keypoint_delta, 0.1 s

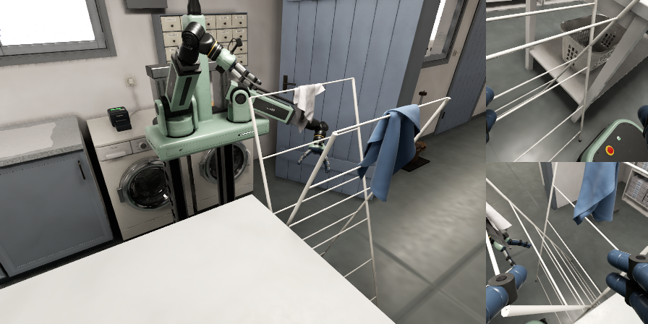R 34 211 970, 79 61 3, 4 0 -100, 73, tips 0 -46 146, 12 45 147, -12 44 147. L 354 710 1236, -30 54 -79, -95 -19 23, 126, tips 0 75 145, 12 -74 147, -12 -74 147. Camera 1583, -1 48 88, 100 2 0

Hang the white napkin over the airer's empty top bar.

R478507475501514481478513473t500500500i500500500m500500500 L500500500
